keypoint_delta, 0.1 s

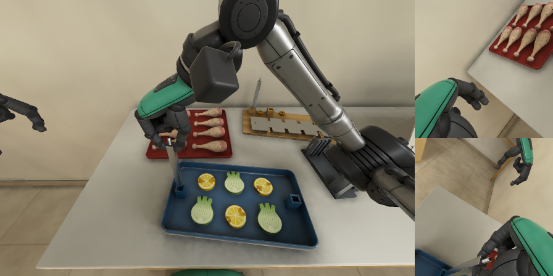R -70 209 189, 0 100 0, -99 0 13, 2, tips 15 34 124, 16 58 125, 7 45 63, -10 43 56, -22 42 51. L -408 223 226, 0 100 1, -35 1 -94, 64, tips 15 -7 124, 24 -86 126, 6 -86 126, -10 -40 66, -21 -39 59. Base. Head 0 34. Camera 427, 0 71 71, 100 0 0

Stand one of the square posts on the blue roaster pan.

R498500499495500498504500496t502516495i503486494m500500500r500500500l500500500 L501500500497500496501500504t500499500r500500500l501500499 B500500500 E499500
